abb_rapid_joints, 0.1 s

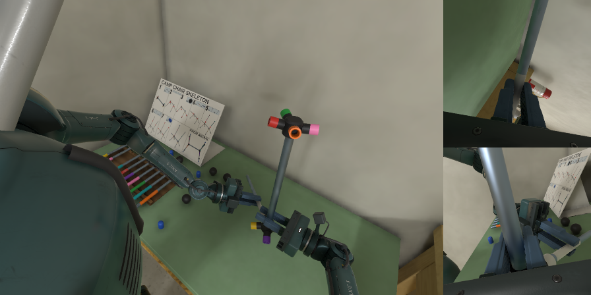R joints 46 22 -62 49 -33 80 -111, 483 -30 160, -21 98 0, 98 21 0, 18. L joints 56 32 -104 83 -66 -28 61, 552 36 98, 73 -63 -25, 35 4 94, 11. Torso joints 441. Base. Camera 121 -186 677, 57 55 -61, 74 -67 8
T_ROB_R: MoveAbsJ [45.6,21.7,-62.1,48.6,-32.7,79.8,-110.7], vmax, fine, tool0;
T_ROB_R: g_MoveTo 18.3;
T_ROB_L: MoveAbsJ [56.2,32.5,-104.3,83.2,-66.4,-27.9,61.5], vmax, fine, tool0;
T_ROB_L: g_MoveTo 11.2;
Set_torso [441.2];
Set_base [0.0,0.0,0.0];

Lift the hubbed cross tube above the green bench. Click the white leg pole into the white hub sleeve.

T_ROB_R: MoveAbsJ [45.6,21.7,-62.1,48.5,-32.7,79.8,-110.6], vmax, fine, tool0;
T_ROB_R: g_MoveTo 0.0;
T_ROB_L: MoveAbsJ [56.4,32.1,-104.6,85.2,-63.1,-28.7,57.7], vmax, fine, tool0;
T_ROB_L: g_MoveTo 0.0;
Set_base [-0.1,0.0,0.0];
